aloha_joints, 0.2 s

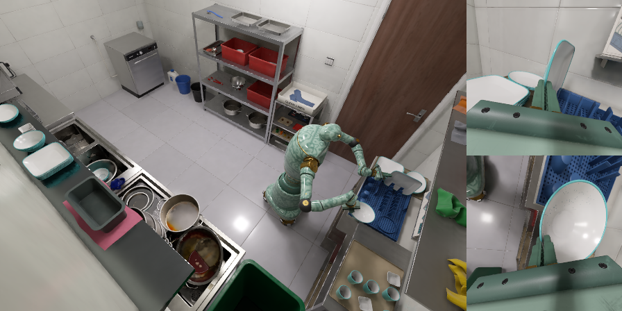R joints 64 77 -39 120 117 -100 137, 479 -351 986, 35 19 -92, 85 34 40, 2. L joints 76 25 -88 87 4 -99 -51, 706 175 951, 95 32 3, 32 -95 -4, 3. Torso joints 253. Base. Camera 98 -1433 2499, -31 56 -76, 87 49 1
[1.328, 0.439, -1.539, 1.513, 0.076, -1.728, -0.898, 0.02, 1.116, 1.352, -0.680, 2.096, 2.041, -1.741, 2.398, 0.02, 0.253, 0.000, 0.000, 0.000]

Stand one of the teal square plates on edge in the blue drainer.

[1.304, 0.445, -1.526, 1.498, 0.067, -1.709, -0.857, 0.00, 1.115, 1.353, -0.678, 2.098, 2.038, -1.736, 2.397, 0.00, 0.254, 0.000, 0.000, 0.000]
